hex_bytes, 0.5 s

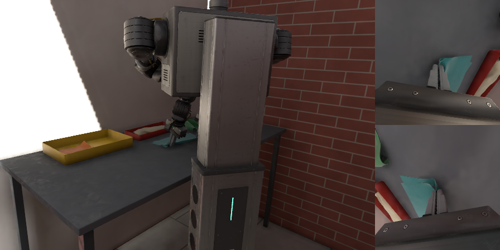R 82 425 1429, -30 93 22, 68 37 -64, 2. L -65 426 1272, -23 93 29, -68 -37 64, 2. Base. Camera 448, 1 25 97, 100 -4 0

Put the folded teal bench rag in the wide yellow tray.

80A8B075F69C7F281ACEB7EF74C75A9578017EDCB6800800800
